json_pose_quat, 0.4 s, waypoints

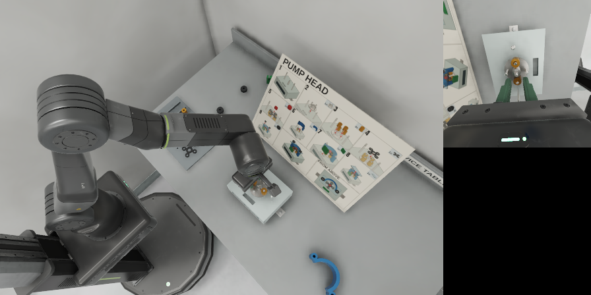R 488 -290 98, 0 0 -100, -100 0 0, 25. Camera 347 -483 941, 16 37 -91, 72 -68 -15
{"arm": {"position": [0.488, -0.290, 0.098], "rotation": [0.000, -0.708, 0.706, 0.001], "gripper": 0.025}}

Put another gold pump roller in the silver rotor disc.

{"arm": {"position": [0.488, -0.257, 0.145]}}
